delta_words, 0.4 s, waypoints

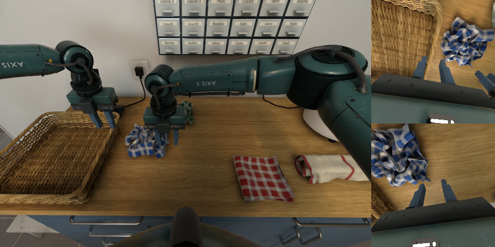R -57 380 339, 0 100 0, 100 0 0, 40. L -254 336 370, 0 100 1, 100 0 0, 32. Base. Head 0 42. Camera 1359, 0 67 74, 100 0 0

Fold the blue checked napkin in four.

R left 20 down 15 near 2 tipaway 0 L right 0 tipaway 0 B500500500
